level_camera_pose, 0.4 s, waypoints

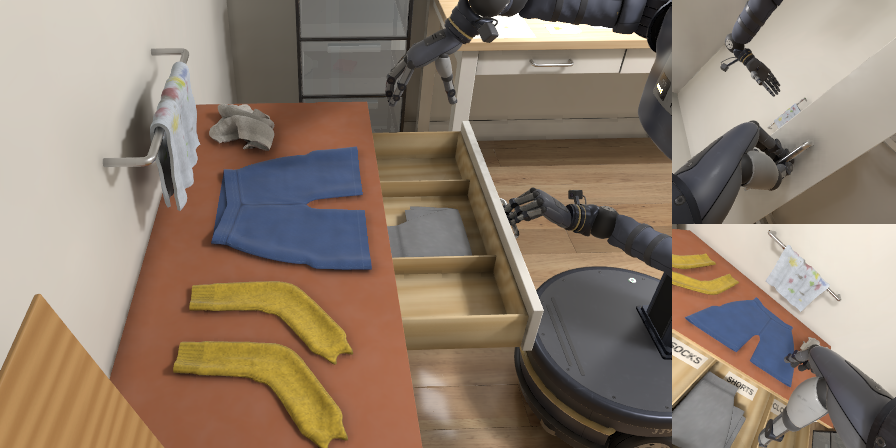R 170 601 1122, 0 100 0, -100 0 -3, 96, tips 15 -12 123, 21 106 124, 4 106 125, -13 107 122, -28 104 102. L 379 892 1121, -90 43 -3, 43 90 -1, 0, tips 16 -45 123, 21 -53 126, 5 -48 122, -13 -47 122, -27 -57 109. Base. Camera 1550, 0 63 77, 100 0 0
R543650530500600500400500497096t500500500i500500500m500500500r500500500l500500500 L595723530410543497543590499000t500500500i500500500m500500500r500500500l500500500 B500500500

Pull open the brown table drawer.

L599723530410543496543590499000t505467479i497526487m500505498r501504498l501503499
